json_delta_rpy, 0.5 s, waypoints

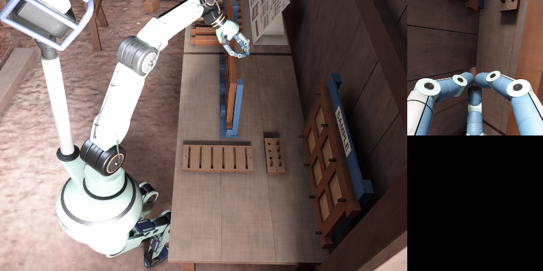R 615 -19 351, 36 -60 -71, -18 71 -68, 4, tips 0 -10 146, 7 4 145, -10 5 146. Base. Camera -199 -757 1289, 37 46 -81, 77 -63 0

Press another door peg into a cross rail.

{"arm": {"position": {"x": -12.9, "y": 115.9, "z": 11.0}, "rotation": {"roll": -18.4, "pitch": -5.6, "yaw": 10.0}, "grip": 0.06, "thumb": {"thumb_x": 0.0, "thumb_y": 17.4, "thumb_z": -9.9}, "index": {"index_x": -20.8, "index_y": -11.2, "index_z": -15.0}, "middle": {"middle_x": 22.2, "middle_y": -14.6, "middle_z": -17.0}}}
